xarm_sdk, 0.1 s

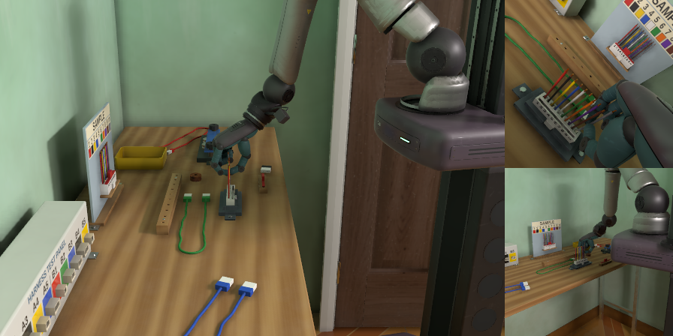R 453 -190 58, 8 1 -100, 99 9 8, 0, tips 17 40 106, 19 53 108, 7 45 63, -10 43 56, -22 42 51. Base. Camera 689 1033 548, -22 -91 -35, -97 23 1
arm.set_servo_cartesian([453.3, -190.1, 58.5, 175.6, -0.2, 95.3])
arm.set_gripper_position(0)
arm.move_thumb(17.2, 40.5, 106.0)
arm.move_index(19.1, 53.2, 108.1)
arm.move_middle(6.7, 44.5, 62.9)
arm.move_ring(-10.3, 42.5, 56.1)
arm.move_little(-21.9, 41.6, 50.7)
base.move(0.0, 0.0, 0.0)

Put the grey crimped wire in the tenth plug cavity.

arm.set_servo_cartesian([453.2, -190.2, 47.8, 175.6, -0.1, 95.3])
arm.move_thumb(21.3, 64.4, 86.9)
arm.move_index(25.1, 28.2, 84.9)
arm.move_middle(6.7, 44.6, 62.8)
arm.move_ring(-10.7, 42.0, 55.9)
arm.move_little(-21.4, 41.6, 50.5)
base.move(-0.2, 0.2, 0.0)
